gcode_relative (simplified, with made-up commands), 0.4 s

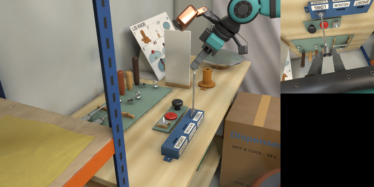R 466 184 231, 54 25 -81, -41 91 1, 25. Camera -19 897 545, 66 -61 -44, -70 -71 -6

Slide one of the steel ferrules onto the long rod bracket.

G91 G1 X-0.3 Y-0.2 Z-4.7 A0.0 B0.0 C0.0 S1.4
